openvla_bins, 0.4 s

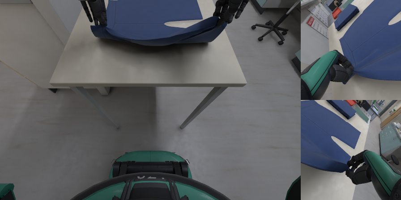R 212 -236 362, 0 45 89, 0 -89 45, 1, tips 18 42 123, 27 57 125, 5 59 126, -13 52 122, -28 53 110. L -167 -270 435, -1 45 89, 0 89 -45, 0, tips 16 -55 118, 17 -60 125, 5 -54 123, -12 -54 121, -28 -56 109. Base. Head 0 50. Camera 356, 0 -44 -90

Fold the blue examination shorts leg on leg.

128 102 122 128 128 128 0 128 128 128 128 128 128 128 128 128 128 128 128 128 128 128 128 116 123 128 128 128 0 128 128 128 128 128 128 128 128 128 128 128 128 128 128 128 128 128 128 128 128
